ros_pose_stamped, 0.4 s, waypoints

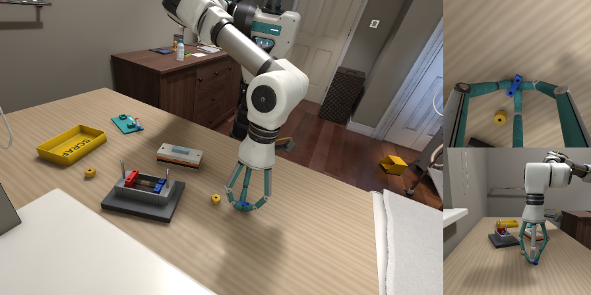R 642 139 792, 0 0 -100, 98 21 0, 9, tips 0 -18 199, 7 4 199, -5 5 199. Base. Camera 1042 172 1214, -80 -22 -55, -35 93 14
pose: {position: {x: 0.6420, y: 0.1391, z: 0.7916}, orientation: {x: 0.628, y: 0.778, z: -0.002, w: 0.001}}
gripper: {position: 0.0094}
thumb: {thumb_x: 0.0000, thumb_y: -0.0181, thumb_z: 0.1991}
index: {index_x: 0.0072, index_y: 0.0045, index_z: 0.1992}
middle: {middle_x: -0.0047, middle_y: 0.0048, middle_z: 0.1989}
base: {forward: 0.0000, left: 0.0000, turn_left: 0.000}

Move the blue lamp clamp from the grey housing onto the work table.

pose: {position: {x: 0.6422, y: 0.1396, z: 0.7908}, orientation: {x: 0.628, y: 0.778, z: -0.002, w: 0.001}}
gripper: {position: 0.0242}
thumb: {thumb_x: 0.0000, thumb_y: -0.0246, thumb_z: 0.1990}
index: {index_x: 0.0163, index_y: 0.0091, index_z: 0.1987}
middle: {middle_x: -0.0160, middle_y: 0.0102, middle_z: 0.1988}
base: {forward: 0.0000, left: -0.0001, turn_left: 0.000}
